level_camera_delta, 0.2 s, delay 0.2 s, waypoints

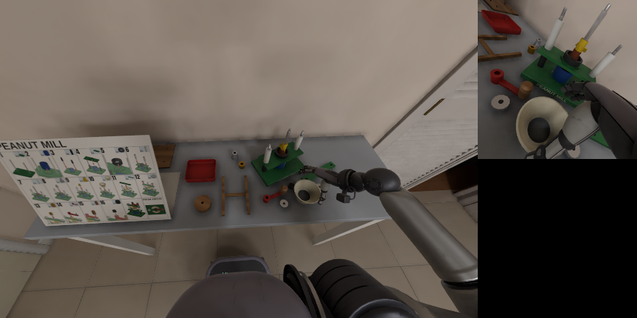R 242 508 246, -31 94 -12, -35 1 94, 81, tips 13 -20 98, 17 99 99, 3 99 99, -10 100 96. Base. Head -4 54. Camera 574, 0 81 59, 100 0 0

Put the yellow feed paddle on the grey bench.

R490442526499516504500t500501501i500500500m500501500r500500500 B500500500
